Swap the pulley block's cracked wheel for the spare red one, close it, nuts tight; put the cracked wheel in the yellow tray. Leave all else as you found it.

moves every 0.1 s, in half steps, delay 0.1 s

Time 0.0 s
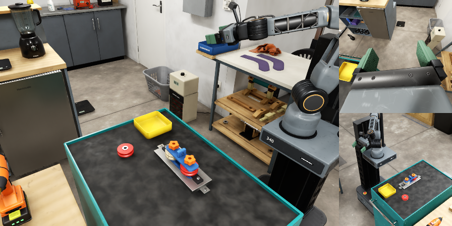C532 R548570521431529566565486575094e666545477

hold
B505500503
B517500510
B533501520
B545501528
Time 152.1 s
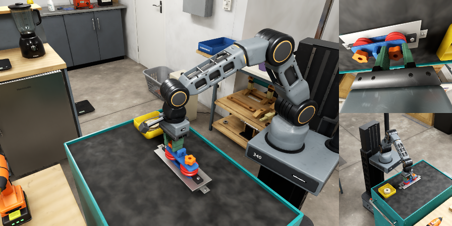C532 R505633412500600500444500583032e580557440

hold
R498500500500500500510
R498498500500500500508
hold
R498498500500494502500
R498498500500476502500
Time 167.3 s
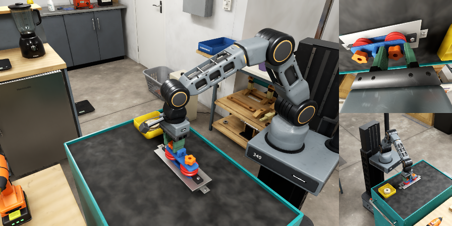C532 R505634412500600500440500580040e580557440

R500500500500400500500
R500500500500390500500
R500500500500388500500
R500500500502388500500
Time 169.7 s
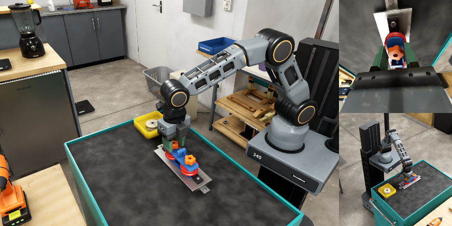C532 R505634412500600500571500571040e580557440

R500498500500392500460
R500500500500410500500
R500500500500434500500
R500500500500466500500
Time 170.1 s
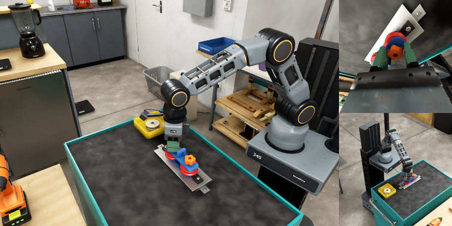C532 R505634412500600500502500600040e580557440

R500500500500488500500
R500500500
hold
hold
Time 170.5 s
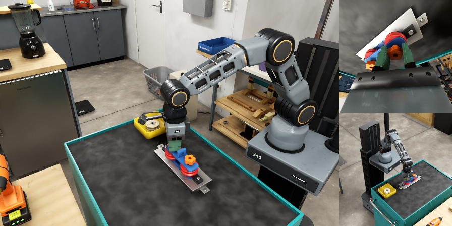C532 R505634412500600500486500599032e580557440

hold
R500500500500524500500
R500500500500552500500
R500500500500580500500
R500500500500600500500
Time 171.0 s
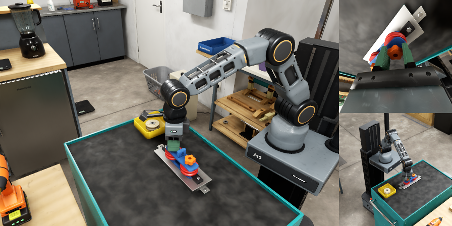C532 R505634412500600500512500599032e580557440

R500500500500608500500
R500500500500612500500
R500500500498612500500
R500500500498612500500
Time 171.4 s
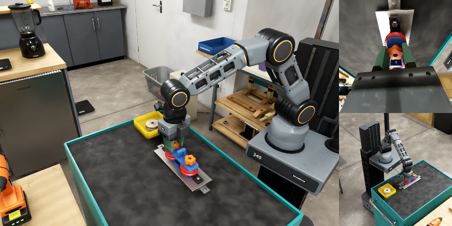C532 R505634412500600500580500560032e580557440

R500500500498612500500
R500500500498612500500
R500500500498612500500
R500500500498614500500
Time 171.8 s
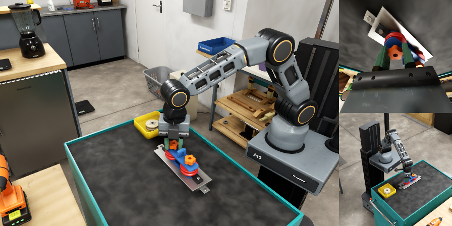C532 R505634412500600500598500482032e580557440

R500500500498614500500
R500500500498612500500
R500500500498612500500
R498500500498612500500
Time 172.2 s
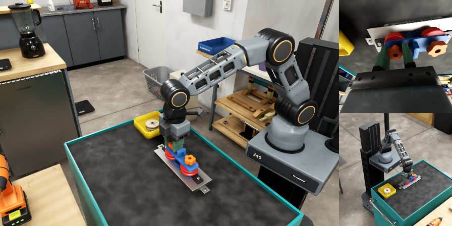C532 R505634412500600500553500415032e580557440

R498500500498612500500
R498500500498612502500
R498500500498612502500
R498500500498612502500
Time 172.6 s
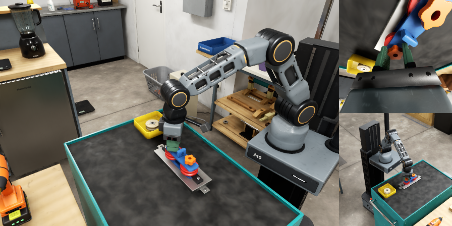C532 R505634412500600500473500404032e580557440

R498500500498614502500
R498500500498614502500
R500500500498612502500
R500500500498612502500
